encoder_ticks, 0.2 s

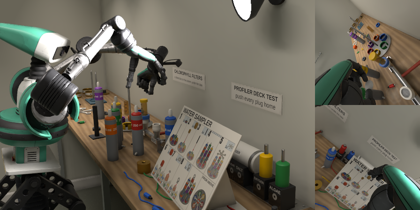R joints 33 110 19 124 110 -85 38, 354 -297 387, 0 0 -100, 100 0 0, 96, tips 15 -12 123, 21 106 124, 4 106 125, -13 107 122, -28 104 102. L joints 130 2 -126 60 113 -116 123, 526 105 253, -22 3 -98, -4 -100 -3, 9, tips 18 -29 107, 18 -63 108, 6 -43 70, -10 -41 62, -21 -40 56. Torso joints 252. Base. Camera -139 -1523 623, 39 89 -23, 91 -41 -4
2424,3297,2266,3458,3303,1075,2483,96,15,-12,123,21,106,124,4,106,125,-13,107,122,-28,104,102,3529,2068,614,2728,3338,732,3453,9,18,-29,107,18,-63,108,6,-43,70,-10,-41,62,-21,-40,56,252,0,0,2048

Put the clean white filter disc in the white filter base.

2423,3299,2268,3457,3306,1076,2483,96,15,-12,123,21,106,124,4,106,125,-13,107,122,-28,104,102,3439,2007,623,2620,3301,736,3460,8,18,-29,106,18,-61,107,6,-43,70,-10,-41,62,-21,-40,56,251,0,0,2048
